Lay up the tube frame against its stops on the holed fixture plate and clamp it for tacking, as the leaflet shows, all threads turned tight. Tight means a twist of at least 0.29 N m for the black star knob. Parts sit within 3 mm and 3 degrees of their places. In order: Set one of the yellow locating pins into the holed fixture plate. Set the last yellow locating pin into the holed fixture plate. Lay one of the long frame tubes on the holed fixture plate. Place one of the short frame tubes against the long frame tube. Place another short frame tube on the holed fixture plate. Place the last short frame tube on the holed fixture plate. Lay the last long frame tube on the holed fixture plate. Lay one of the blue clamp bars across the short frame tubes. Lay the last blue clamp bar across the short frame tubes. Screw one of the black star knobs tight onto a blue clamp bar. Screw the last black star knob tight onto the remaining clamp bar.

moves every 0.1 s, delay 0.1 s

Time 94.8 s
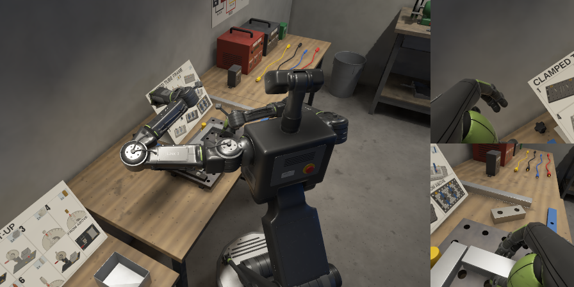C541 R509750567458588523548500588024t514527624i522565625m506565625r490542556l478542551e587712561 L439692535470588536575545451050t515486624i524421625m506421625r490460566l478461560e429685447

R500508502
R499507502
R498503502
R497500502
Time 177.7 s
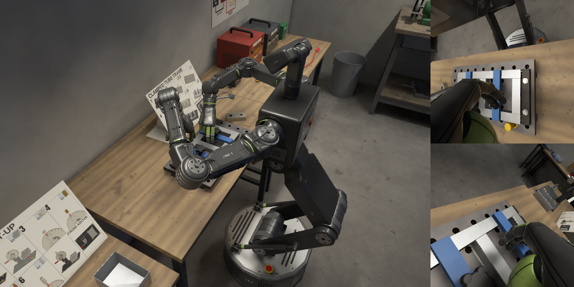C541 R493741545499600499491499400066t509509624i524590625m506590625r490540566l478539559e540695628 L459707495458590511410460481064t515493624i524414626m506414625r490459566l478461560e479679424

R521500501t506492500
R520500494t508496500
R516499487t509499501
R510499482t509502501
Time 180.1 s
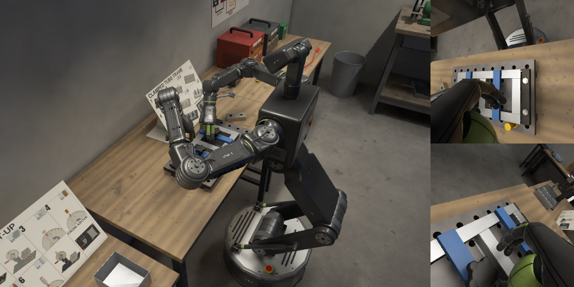C541 R493741549499600500491499400040t510523623i524578625m506578625r490540566l478539559e543696630 L458707495458590511410460481064t515493624i524414626m506414625r490459566l478461560e479679424

R518500505i500495500m500495500e509497507
R513500502i500495500m500495500
R506500502500500499500i500495500m500495500
R501500503i500495500m500495500
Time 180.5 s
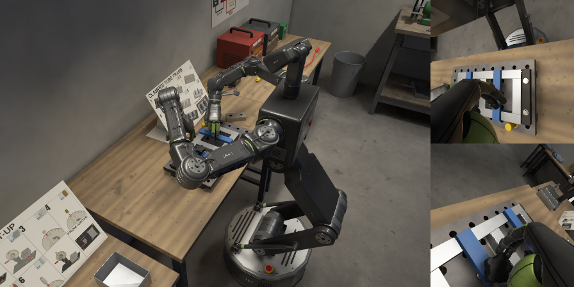C541 R499741552499600500491500400039t511518624i524572625m506572625r490540566l478539559e547695633 L459707495457590511410460481064t515493624i524414626m506414625r490459566l478461560e479679423

R499499503500501499500i500495500m500500499
R499499503500508500500t502514498i499494499m500494498r500500499l501500499
R500499503500516500500t503527493i498487496m500488495r500500497l501501497
R501499502500520501500t504537487i497481493m499483493
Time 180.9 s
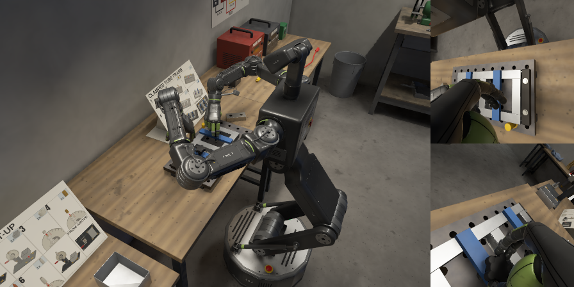C541 R498741553500600500487500401036t514520624i525570626m506570625r490540566l478539559e548695634 L459707494458590511410460481064t515493624i524414626m506414625r490459566l478461560e479679424

R501499501500520501500t504534488i497479493r500500497
R501499501500520500500t504534488i496479493m500481493r500500497l500500498
R500499501500520500500t503526492i496483495m501485495l500500498
R500499500500520500500t504524493i497486497m501487496r500500497l500500498
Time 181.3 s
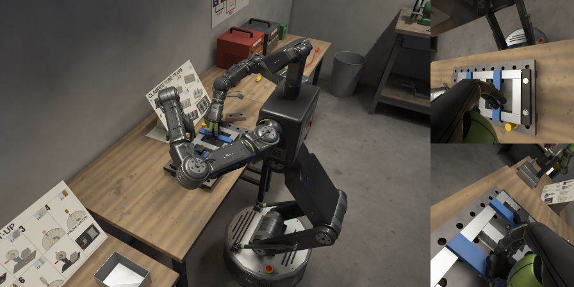C541 R498742553500600500459500409030t513524624i526569625m505569625r490540562l479540556e552693636 L459707495457590511410460481064t515493624i524414626m506414625r490459566l478461560e479679424

R501499501500520501500r500500497l501501498e504492503
R501499501500520501500l500501498 Le501497499
R501499501500520500500r500501497l500501498
R501499500500520500500t503524493i496486496l500501498
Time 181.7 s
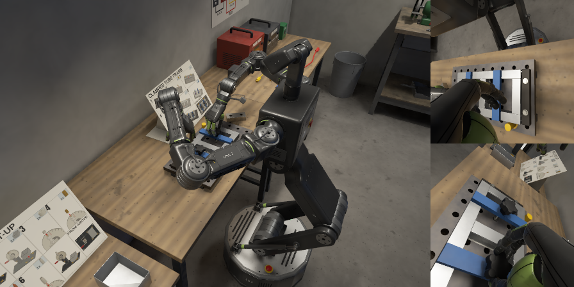C541 R498741553500600500434500425030t514524624i526569626m506569625r490540559l479540553e553690637 L459707495458590511410460481064t515493624i524414626m506414625r490459566l478461560e479679424

R501499501500520500500
R501499501500519500500r499501499l500501499
R501499501500520500500
R501499501500520500500r500502499
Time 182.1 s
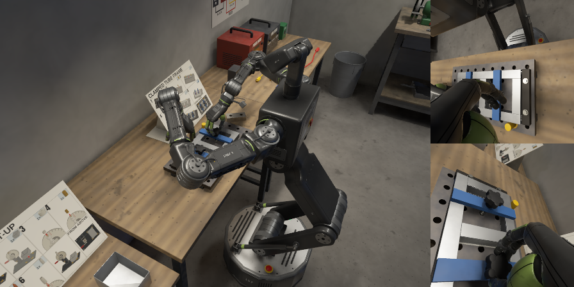C541 R498741553500600500415500447031t514523624i526569626m506569625r490541557l478542551e551690636 L459707495458590511410460481064t515493624i524414626m506414625r490459566l478461560e479678423

R502499501500520500500t503528491i496484495m500485494
R502499501500520500500t504531489i496482494m500484493
R502499501500520500500t505534487i496481493m500482492
R502499501500520500500i496481494m500482493
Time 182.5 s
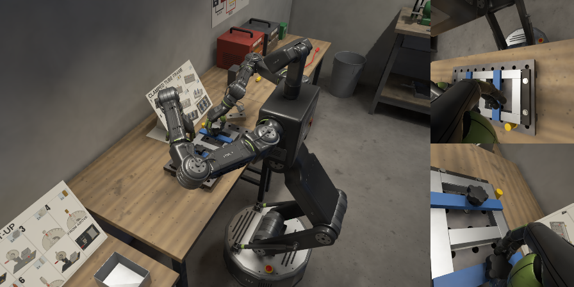C541 R498742553500600500404500474030t512524624i526568626m506569625r490543556l478542551e547691633 L459707494458590511410460481064t515493624i524414626m506414625r490459566l478461560e479678423

R501498501500519500500t507536487i495479494m500480493
R501498501500512500500
hold
hold
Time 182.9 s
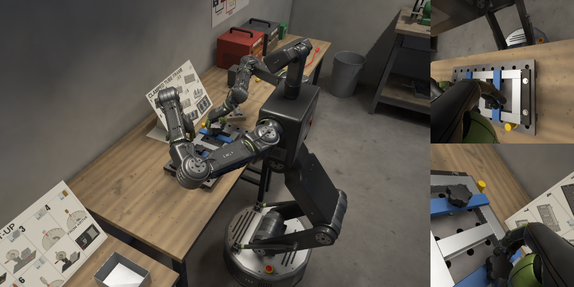C541 R498741553500600500400500498028t509525624i527568626m506567625r490543556l478542551e542693629 L459707494457590511410460481064t515493624i524414626m506414625r490459566l478461560e479678423

hold
R501499502500508500500
R501499502500516500500
R502499502500520499500t510535487m500481492e484498485
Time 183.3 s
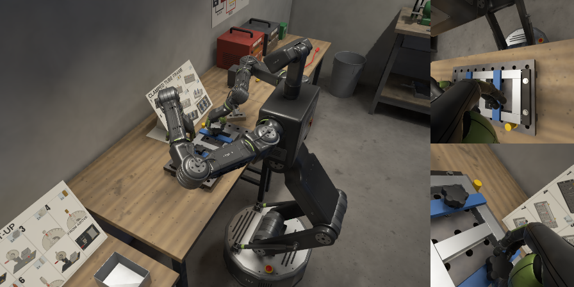C541 R498741553499600499400499505028t509525624i527568626m506567625r490543556l478542551e541693628 L459707495457590511410460481064t515493624i524414626m506414625r490459566l478461560e479678423

R502499502501520499500
R502499502501520499500t512535487
R502499502500521499500e484493483
R503499502500521499500t514535487i494480493e484483483
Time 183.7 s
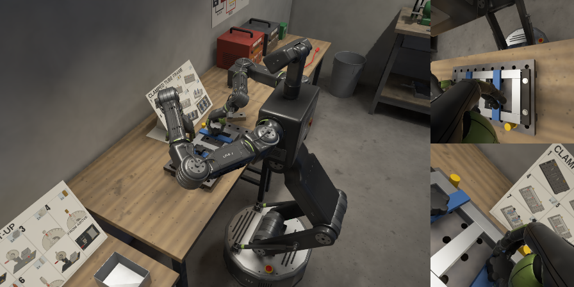C541 R498741553500600500406500533027t507525623i527567626m506568625r490543556l478542551e534693622 L458707494458590511410460480064t515493624i524414626m506414625r490459566l478461560e479678423

R503499502501519499500t516535487e486476484
R503499503501513499500t517538485i493477492m499477490
hold
Rt519538485m498476490
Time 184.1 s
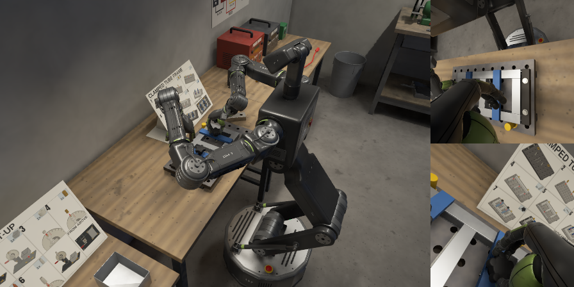C541 R498742553499600500414499551026t505526623i528566626m507568626r490543556l478542551e529686616 L458707494458590511410460481064t515493624i524414626m506414625r490459566l478461560e479678423

R503499503500502499500
R503499503500503499500t521538485i493477492e499495499
R504499503500508499500e496489494
R504499503500513499500e493487489
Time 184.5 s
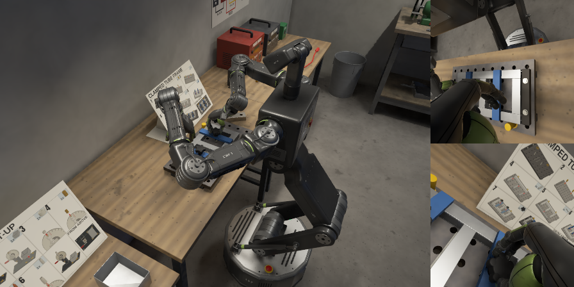C541 R498741553499600500415499552025t505526623i528565626m506568626r490543556l478542551e529685616 L459707494458590511410460481064t515493624i524414626m506414625r490459566l478461560e479679424

R503499503500516499500t522538484i492476491m499475489e492485486
R503499502500516499500e492484485
R504499502501511498500t524538484i492475491m499474489
hold
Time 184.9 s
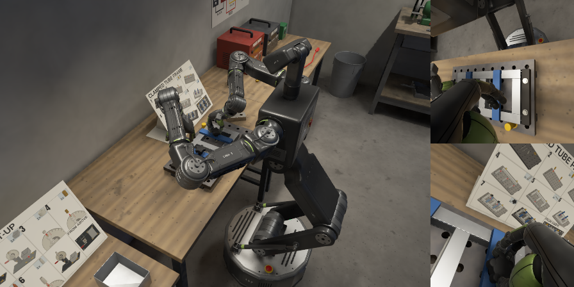C541 R497741553499600500425499566024t504528623i527565626m504568626r490543556l478542551e527679611 L458707494458590511410460481064t515493624i524414626m506414625r490459566l478461560e479679424

Rt525539483i493475490m502475489
Ri494477491m505477490
R506500503500504499500t517532490i495483494m505481493
R505499503t507511498i498494498m500494498e499495497
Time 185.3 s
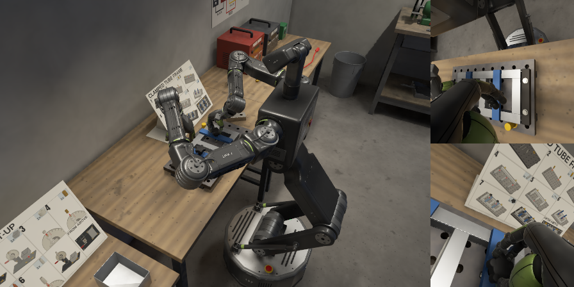C541 R497741553499600500426499567024t505526623i528564626m503567626r490543556l478542551e526678610 L459707495458590511410460481064t515493624i524414626m506414625r490459566l478461560e479678423

Rt498498500i498500500m497500500e499491496
R504499502t499496500i499502500m495502500
Rt500494500i499504500m496504500
Rt507484500i497516498m499516498r500500503l501498502
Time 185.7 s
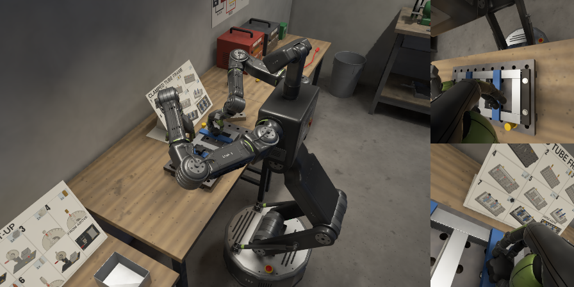C541 R497741553499600500427499568029t503524623i528566627m500570627r490543556l478542551e526676610 L458707494458590511410460480064t515493624i524414626m506414625r490459566l478461560e479678423

Rt510477500i497523498m504522498r500499504l500499502
Rt510484500i496525496m505520497r500498507l501498506
Rt506494500i496512498m505505499r499499504l500499504
R501498499t503497500i498506500m503502500r499501503
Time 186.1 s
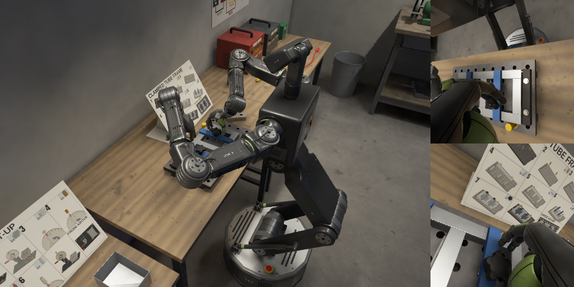C541 R499741554500600500428500569072t513504624i525591624m503592625r490541561l479540555e526676610 L459706495457590511410460481064t515493624i524414626m506414625r490459566l478461560e479678424

R501489499t501490501i499507502m502507501r500500502l500500502e502485499
R501477500r500500502e506471499
R501465500i501504501l500500502e510461498
R501457501m501502500r500499501e515457498
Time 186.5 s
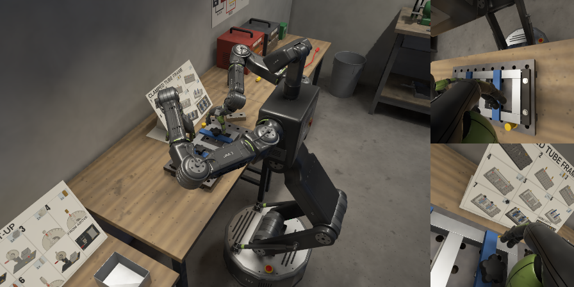C541 R498735553500600500428500569089t515495625i523599625m506598625r490541564l478540558e527670609 L459707495458590511410460481064t515493624i524414626m506414625r490459566l478461560e479679423

R501453501r500499501e516462499
R501455501l501500501e519463498
R500463501500500499500r500499501e517469497
R501474500r500500501e511482498
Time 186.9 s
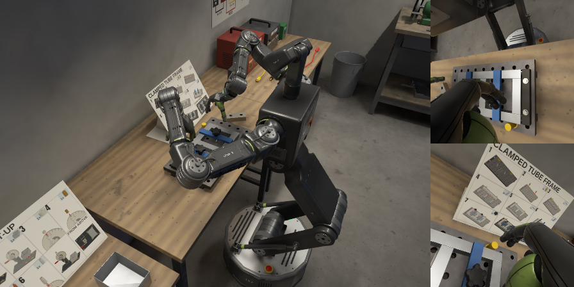C541 R498716554500600500428500570090t515494625i524599626m506599625r490540565l479539559e534653609 L459707495457590511410460481064t515493624i524414626m506414625r490459566l478461560e479678423

R501486500e504493499
hold
hold
hold
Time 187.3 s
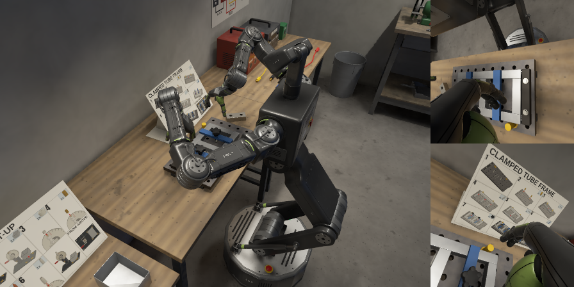C541 R498711553501600500428500569090t515494625i524599626m507599625r490540566l479540560e538648608 L459707495457590511410460481064t515493624i524414626m506414625r490459566l478461560e479678423

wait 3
R502500501
hold
R502499501
hold
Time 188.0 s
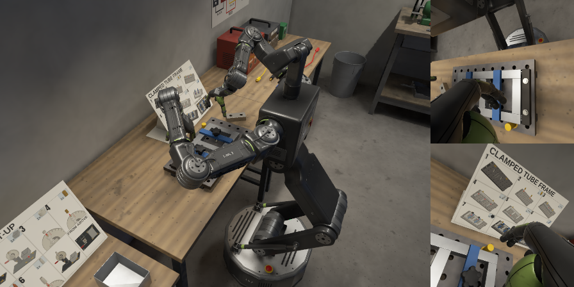C541 R498711554501600500428500570090t515494625i524599626m507599625r490540566l479540560e538648608 L459707495457590511410460481064t515493624i524414626m506414625r490459566l478461560e479678423

hold
hold
hold
hold
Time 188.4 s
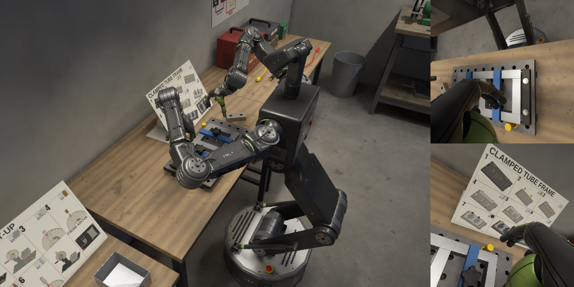C541 R498711554501600500428500570090t515494625i524599626m507599625r490540566l479540560e538648608 L459707495457590511410460481064t515493624i524414626m506414625r490459566l478461560e479678423

hold
hold
hold
hold
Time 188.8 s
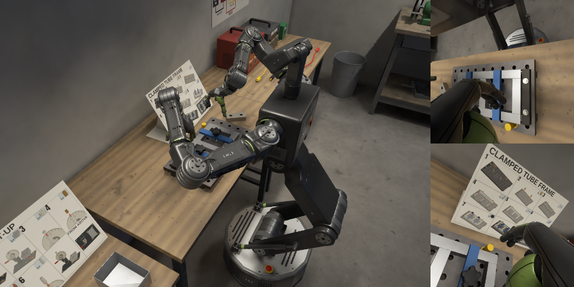C541 R498711554501600500428500570090t515494625i524599626m507599625r490540566l479540560e538648608 L459707495457590511410460481064t515493624i524414626m506414625r490459566l478461560e479678423

done
